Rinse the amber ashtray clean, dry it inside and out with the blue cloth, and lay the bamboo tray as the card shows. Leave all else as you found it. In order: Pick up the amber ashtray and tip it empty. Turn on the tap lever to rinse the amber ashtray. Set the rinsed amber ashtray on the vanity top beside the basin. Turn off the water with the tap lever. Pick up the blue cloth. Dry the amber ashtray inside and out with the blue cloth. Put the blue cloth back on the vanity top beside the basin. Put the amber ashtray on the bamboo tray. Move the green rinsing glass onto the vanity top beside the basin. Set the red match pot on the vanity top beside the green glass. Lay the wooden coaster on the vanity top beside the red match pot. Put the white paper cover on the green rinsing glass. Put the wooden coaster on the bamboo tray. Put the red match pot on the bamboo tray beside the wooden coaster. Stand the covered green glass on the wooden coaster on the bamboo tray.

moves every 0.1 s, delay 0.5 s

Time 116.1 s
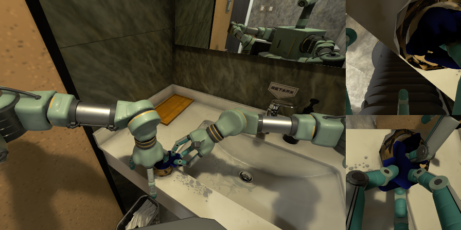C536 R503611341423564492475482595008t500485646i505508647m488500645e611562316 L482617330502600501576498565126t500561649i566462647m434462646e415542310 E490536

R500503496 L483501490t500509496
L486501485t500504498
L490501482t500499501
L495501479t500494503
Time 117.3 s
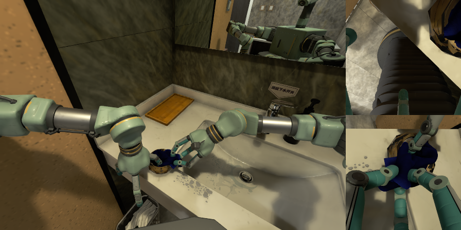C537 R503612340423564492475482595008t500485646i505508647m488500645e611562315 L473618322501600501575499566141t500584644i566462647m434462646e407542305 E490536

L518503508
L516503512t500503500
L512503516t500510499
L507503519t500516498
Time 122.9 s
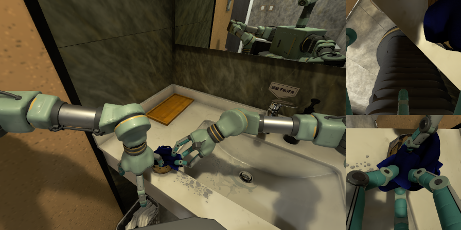C537 R504612340424564491475483595008t500485646i505508647m488501645e611562315 L477615321499600500574500567136t500576646i566462647m434462646e410540306 E490536

L505498521t500506498
L498498522t500510498
L493498522t500513497
Ri465473460 L487497520t500516496
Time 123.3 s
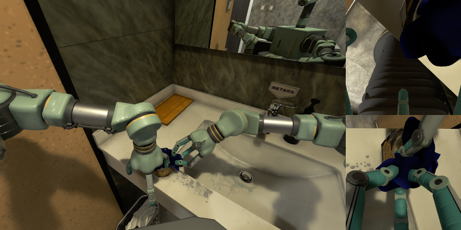C537 R504612340424564491475483595008t500485646i505509647m488501645e611562315 L483615323499600500574501568132t500570648i566462647m434462646e416540309 E490536

R496499494 L484496517t500507497i497502500m504502500
R496494494499499499500 L486492510t500502498i496502500m505503500
R496487494499499498500 L490485504
R495474495499500496500 L494473496t500501499i497502499m504502500
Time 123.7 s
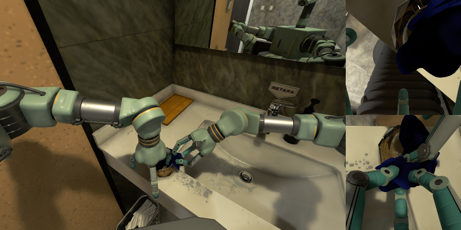C537 R504612341424564492476482595009t500485646i504509647m488501645e611562315 L483615329500600499575501566129t500565649i566462647m434462646e418540309 E490536

R496462496499501494500 L495463489t500504500i499500500m501501501
R504453498498503493500t500529481i466475464m539484467 L488459479t500497501i493504502m508505502
R515451500497504493500t500524485i471478472m533487475 L483462475500499500500t500500499i498501500m501501500
R532455503495505493500t500518490i478481481m527490483 L492475486500496500500t500494501i490506501m509505501
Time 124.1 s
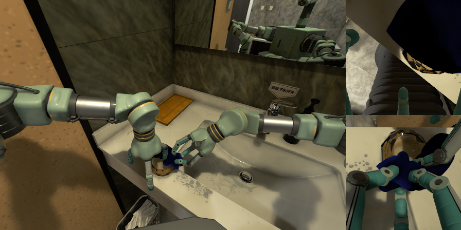C537 R503611340424565492475483595008t500485646i505509647m488501645e611561315 L479613332500600500575500566124t500567647i562464647m439465647e415539308 E490536

R545461504494506494500t500515492i482484485m523493487 L508490504500493500500t500487500i482511500m518510500
R555465505493507495500e526483473 L525502520499492500500t500502500i503499499m497498499
R559468506493508495500t500516492i481484485e526484471 L533507528499491500500
R559469506493508495500 L535508530500491500500
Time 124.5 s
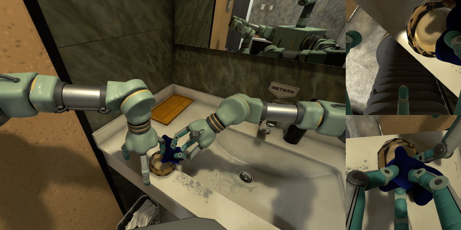C537 R505598340429570492476487596009t500485646i505509647m488501645e611552315 L476602327500600500574500567116t500566647i558467648m444468648e411531304 E490536

R555470504494507495500t500518491i479483483m525492485 L533507529501491500500
R544474502495506496500t500521488i475481478m529489480 L526506523501493500500
R532481501496504497500t500524486i472479474m532487476 L519505517501495500500
R518489500t500521488i475481478m529489480
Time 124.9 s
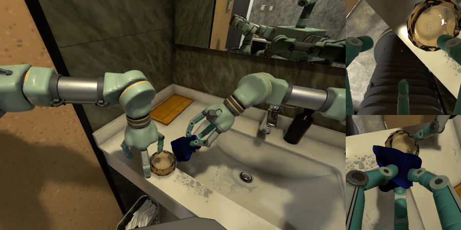C537 R521586342432573492483495598010t500484646i506508647m488501646e619546307 L481600331500600499569501573110t500565647i554469648m447469648e417531306 E490536

R508494500t500524486i472479474m532488477 L504501504
Rt500527483i468477469m535486472
Rt500530480i466476464m538484467
Rt500532478i463475460m540483463
